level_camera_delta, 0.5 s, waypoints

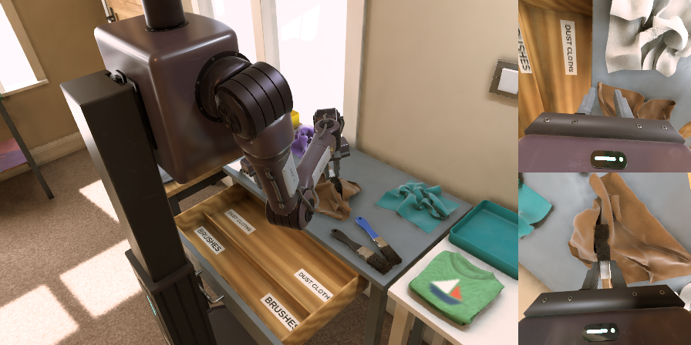R 162 743 969, 9 99 8, -98 11 -19, 21. L -57 768 989, 12 99 8, 78 -14 61, 34. Base. Camera 1613, -6 59 80, 100 10 0

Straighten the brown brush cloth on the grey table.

R508500499503526501497 L498527496497500506500 B500500500
